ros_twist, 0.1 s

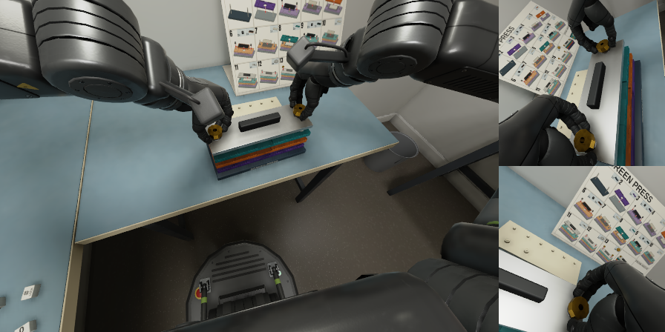R 459 -210 125, 0 0 -100, 100 -1 0, 30, tips 14 23 125, 24 67 126, 7 69 126, -9 40 58, -22 40 52. L 424 -4 121, -1 1 -100, -73 69 1, 29, tips 15 -24 124, 24 -68 125, 6 -68 125, -10 -41 58, -22 -41 53. Base. Camera 178 -17 400, 47 -13 -87, -20 -98 4

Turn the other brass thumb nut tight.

right_twist: {linear: {x: 0.004, y: -0.001, z: -0.001}, angular: {x: -0.01, y: 0.02, z: 1.77}}
right_gripper: {position: 0.037}
right_thumb: {thumb_x: 0.000, thumb_y: 0.000, thumb_z: 0.000}
right_index: {index_x: -0.005, index_y: 0.020, index_z: -0.005}
right_middle: {middle_x: 0.000, middle_y: 0.015, middle_z: -0.004}
right_ring: {ring_x: 0.000, ring_y: 0.000, ring_z: 0.020}
right_little: {little_x: -0.001, little_y: 0.000, little_z: 0.014}
left_twist: {linear: {x: 0.008, y: -0.001, z: -0.001}, angular: {x: 0.01, y: -0.03, z: 1.90}}
left_gripper: {position: 0.034}
left_thumb: {thumb_x: 0.000, thumb_y: 0.000, thumb_z: 0.000}
left_index: {index_x: 0.000, index_y: 0.000, index_z: 0.000}
left_middle: {middle_x: 0.000, middle_y: 0.000, middle_z: 0.000}
left_ring: {ring_x: 0.000, ring_y: 0.000, ring_z: 0.000}
left_little: {little_x: 0.000, little_y: 0.000, little_z: 0.000}
cmd_vel: {linear: {x: 0.000, y: 0.000}, angular: {z: 0.00}}
